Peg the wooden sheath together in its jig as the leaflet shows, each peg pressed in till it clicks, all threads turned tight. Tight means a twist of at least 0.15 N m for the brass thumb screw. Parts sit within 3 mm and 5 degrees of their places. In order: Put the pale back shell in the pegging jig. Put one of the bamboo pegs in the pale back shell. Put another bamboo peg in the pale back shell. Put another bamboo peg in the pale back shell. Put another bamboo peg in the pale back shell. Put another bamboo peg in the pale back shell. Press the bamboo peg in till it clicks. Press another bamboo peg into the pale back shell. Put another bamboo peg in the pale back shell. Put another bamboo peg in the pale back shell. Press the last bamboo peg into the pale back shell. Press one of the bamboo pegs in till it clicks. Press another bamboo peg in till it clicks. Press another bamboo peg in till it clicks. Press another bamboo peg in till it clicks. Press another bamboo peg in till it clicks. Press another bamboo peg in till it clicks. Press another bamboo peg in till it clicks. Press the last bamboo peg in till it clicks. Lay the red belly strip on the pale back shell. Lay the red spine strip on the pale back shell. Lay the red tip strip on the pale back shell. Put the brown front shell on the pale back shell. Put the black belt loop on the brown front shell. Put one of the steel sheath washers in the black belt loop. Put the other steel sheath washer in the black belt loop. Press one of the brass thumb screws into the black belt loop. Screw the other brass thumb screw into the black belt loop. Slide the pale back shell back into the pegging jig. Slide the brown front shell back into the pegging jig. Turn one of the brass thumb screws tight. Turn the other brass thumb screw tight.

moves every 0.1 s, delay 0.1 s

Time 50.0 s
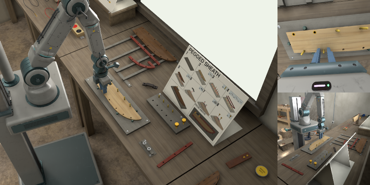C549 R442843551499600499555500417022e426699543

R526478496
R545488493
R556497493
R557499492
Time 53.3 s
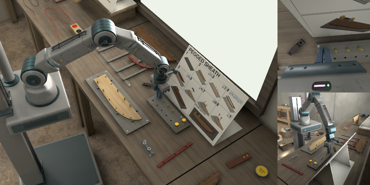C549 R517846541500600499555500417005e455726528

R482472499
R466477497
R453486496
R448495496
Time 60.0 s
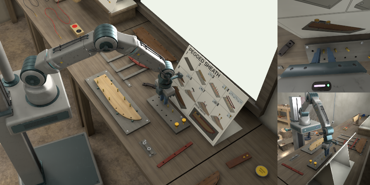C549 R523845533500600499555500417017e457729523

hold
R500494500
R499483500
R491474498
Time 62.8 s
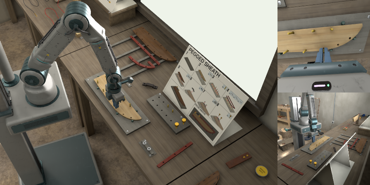C549 R461841521500600500555500417005e432699519

R500507500
R500509500
R500510500
hold
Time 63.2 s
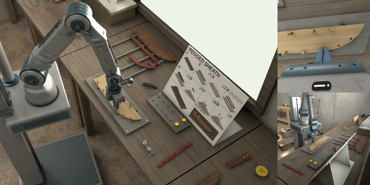C549 R461843521500600500555500417005e434700519

R499506500
hold
hold
R500502500
R500500500500500501517
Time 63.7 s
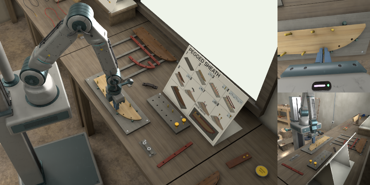C549 R461844521500600499555500417005e435701519

hold
R499499500
hold
R500498500
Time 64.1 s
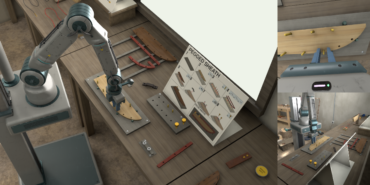C549 R461844521499600499555500417022e434701519

R502489500
R506479500
R522479501
R539486502
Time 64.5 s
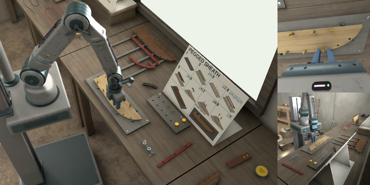C549 R462840521499600499555500417022e431698518

R550495502
R553498502
R552500502
R553500503
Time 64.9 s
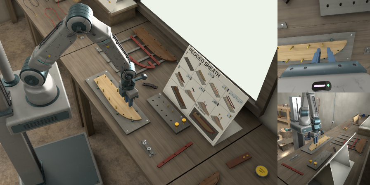C549 R480836522499600499555500417022e435702517

R552501503
R552500502500500499500
R553500502
R553500502
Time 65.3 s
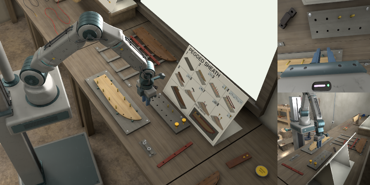C549 R502836523499600499555500417022e445711518

R551501502
R547502502
R534506501
R520509501
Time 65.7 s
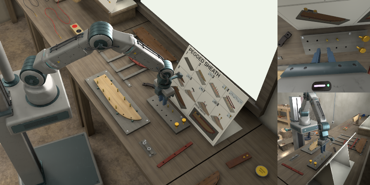C549 R523836524499600499555500417022e454724518

R508507500
R503503500
hold
hold
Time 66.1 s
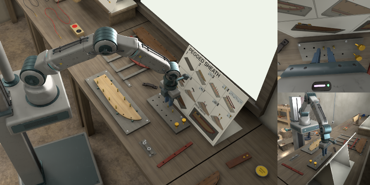C549 R528839525499600499555500417022e457729519

R499507500
R499513501
R500517501
R501514500
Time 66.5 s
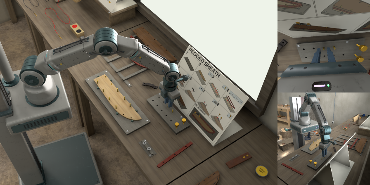C549 R528842525499600499555500417022e458731519

R500509500
hold
hold
R499499500500500500478
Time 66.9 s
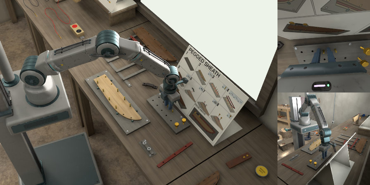C549 R528846525500600499555500417022e459733519

hold
hold
hold
R500498500
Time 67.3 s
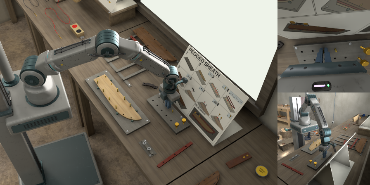C549 R528846525500600499555500417005e459733519

R500486500
R496474499
R480472495
R463479491
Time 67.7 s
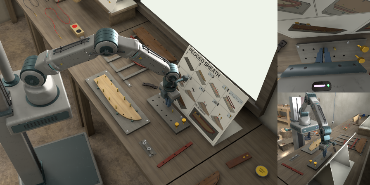C549 R528840525500600499555500417005e457729519

R450488488
R446495488
R444499488
R444500488
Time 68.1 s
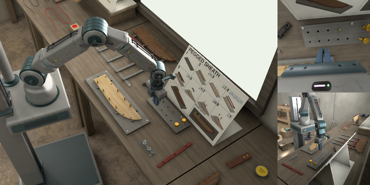C549 R510834520500600499555499417005e447714516

R443500487
R444500487
R445501487
R449504488
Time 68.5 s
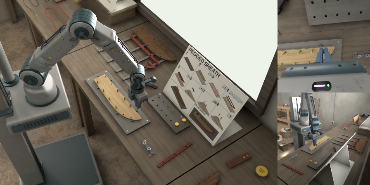C549 R486834515500600499555499417005e436703513

R465511492
R482516496
R494513499
hold
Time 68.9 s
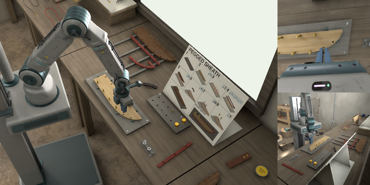C549 R471838511500600500555500417005e433700511

hold
hold
R501503500
R501505500
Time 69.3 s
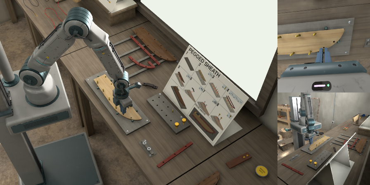C549 R471840511499600499555500417005e434701511

R500506500
R500506500
R500506500
R500506500
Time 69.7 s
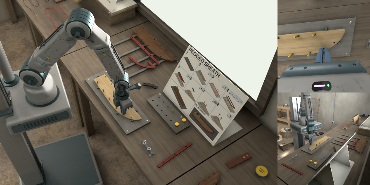C549 R471842511499600499555500417005e435702511

R500508500
R500510500
hold
hold
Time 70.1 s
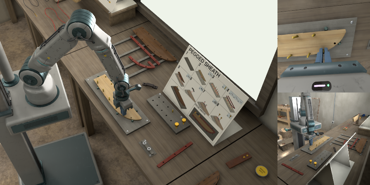C549 R471844511500600499555500417005e437704512

hold
R500502499
R500500499501500501517
hold
R500500500500500500500
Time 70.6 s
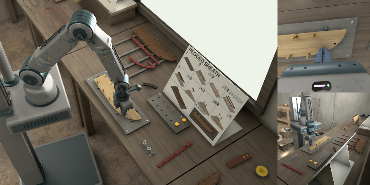C549 R471844511499600500555500417019e437704511

hold
R500497501
R502487500
R508477500
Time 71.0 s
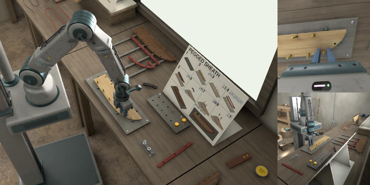C549 R471844511499600500555500417022e437704511

R526479502
R545488503
R556496504
R558499504
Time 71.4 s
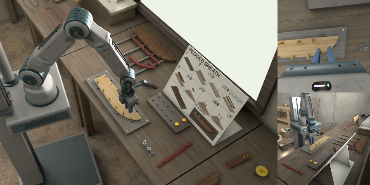C549 R481836512499600500555500417022e435702511

R557500505
R557501505500500499500
R557501504
R557500504
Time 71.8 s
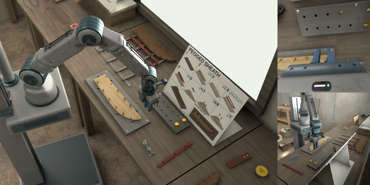C549 R505836514499600500555500417022e445712512

R556500504
R553501504
R539506503
R524510502
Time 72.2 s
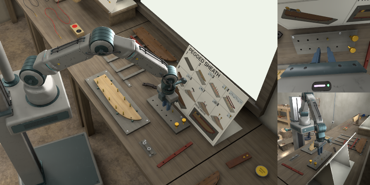C549 R528836516499600500555500417022e456727513

R510508501
R504503500
hold
hold
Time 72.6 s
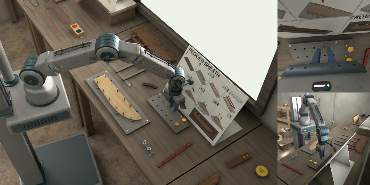C549 R534839517499600500555500417022e459734514

R500507500
R500513499
R500516500
R500513500
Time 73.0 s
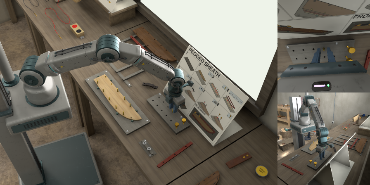C549 R534843516500600500555500417022e460736514

R500508500
hold
hold
R499500500500500500478
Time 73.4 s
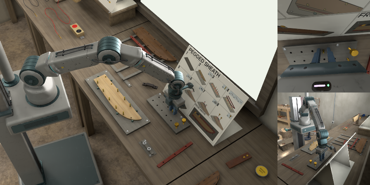C549 R534846516500600500555500417022e461738514

hold
R500500500
hold
R500498500
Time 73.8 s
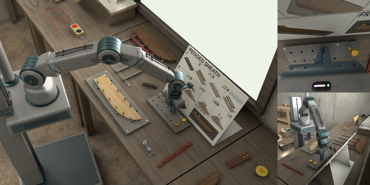C549 R534846516500600500555500417005e461738514

R500487500
R497476500
R483473497
R466477494
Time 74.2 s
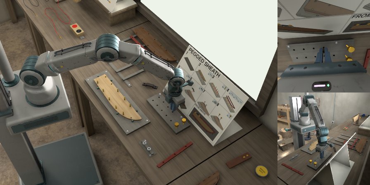C549 R533839516500600500555500417005e459735514

R454486491
R449494490
R447500490
R447500490
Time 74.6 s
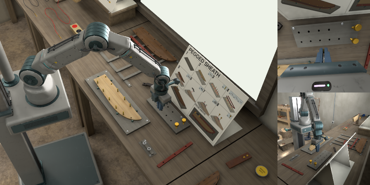C549 R514835512500600500555500417005e450718512

R447500490
R447500490
R448502490
R453504491
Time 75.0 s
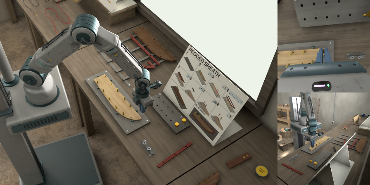C549 R492835508500600500555500417005e440707509

R468511494
R484516497
R495513499
hold
